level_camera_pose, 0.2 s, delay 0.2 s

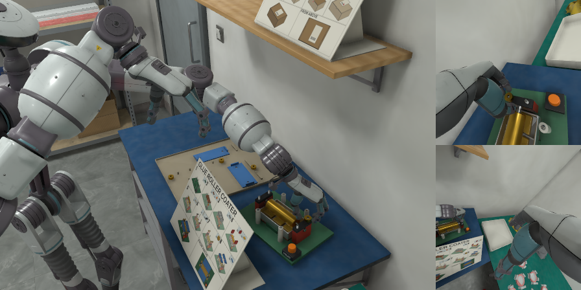R -125 473 809, 0 100 1, 93 0 -38, 119, tips 21 -14 152, 30 130 154, 6 130 155. L 256 1010 1022, 0 100 -1, -97 1 24, 34, tips 22 -31 153, 30 -85 154, 6 -86 154. Base. Camera 1118, -3 56 83, 100 6 0
R469618452500600501593500462119t500500500i500500500m500500500 L564752505500600499403501524034t500500500i500500500m500500500 B500500500

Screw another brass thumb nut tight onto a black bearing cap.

L561746511500600499402500520034i500499500
